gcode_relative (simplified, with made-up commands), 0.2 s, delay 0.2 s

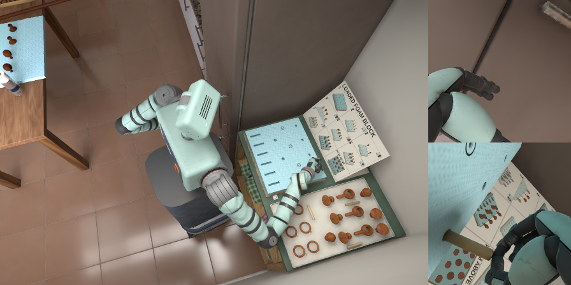R 561 -279 939, 81 -35 -48, 42 91 3, 0, tips 14 35 90, 17 42 91, 6 37 60. L 81 385 692, 18 29 -94, -98 8 -16, 81, tips 13 10 103, 18 -89 104, 3 -90 105. Base. Camera -73 -481 2216, 15 39 -91, 90 -43 -3

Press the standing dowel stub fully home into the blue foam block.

T1 G91 G1 X-0.8 Y0.6 Z3.5
T1 M100 (thumb) -0.8 -2.7 2.2
T1 M100 (index) -1.4 3.3 2.7
